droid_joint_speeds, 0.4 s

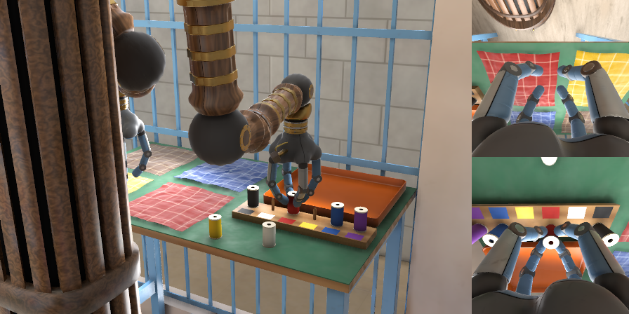R joints -39 0 33 95 0 -95 -39, 532 -190 50, 0 0 -100, 70 71 0, 25, tips 0 -22 178, 24 0 178, 0 23 179, -21 0 178. L joints -90 47 136 120 -30 -84 -97, 370 249 94, 0 0 -100, -72 70 0, 47, tips 0 33 178, 33 0 179, 0 -33 179, -34 0 179. Torso joints 629. Base. Camera -643 -750 618, 80 50 -33, 52 -85 -2

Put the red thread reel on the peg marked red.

[0.00, 0.00, 0.00, -0.04, 0.00, 0.04, 0.00, 0.87, 0.000, -0.031, 0.014, 0.039, 0.000, 0.020, 0.000, 0.044, 0.023, -0.039, 0.001, 0.020, 0.00, 0.00, 0.00, 0.00, 0.00, 0.00, 0.00, 0.76, 0.000, 0.000, 0.000, 0.000, 0.000, 0.000, 0.000, 0.000, 0.000, 0.000, 0.000, 0.000, 0.000, 0.000, 0.000, 0.000]
